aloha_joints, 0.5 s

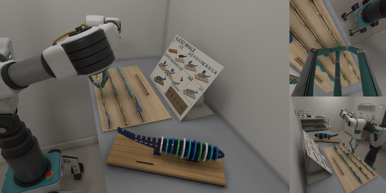R joints 124 26 -103 106 -69 82 136, 451 11 928, 0 0 -100, -50 86 0, 1, tips 0 -6 198, 9 5 199, -4 2 199. Torso joints 225. Base. Camera 386 -779 1429, 29 76 -59, 95 -32 5
[2.170, 0.446, -1.801, 1.848, -1.202, 1.437, 2.374, 0.00, 0.000, -0.006, 0.198, 0.009, 0.005, 0.199, -0.004, 0.002, 0.199, 0.225, 0.000, 0.000, 0.000]

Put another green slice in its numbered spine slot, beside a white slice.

[2.315, 0.507, -1.725, 1.733, -1.053, 1.632, 2.270, 0.03, 0.000, 0.005, 0.194, -0.008, -0.005, 0.192, 0.011, -0.006, 0.191, 0.226, 0.000, 0.000, 0.000]
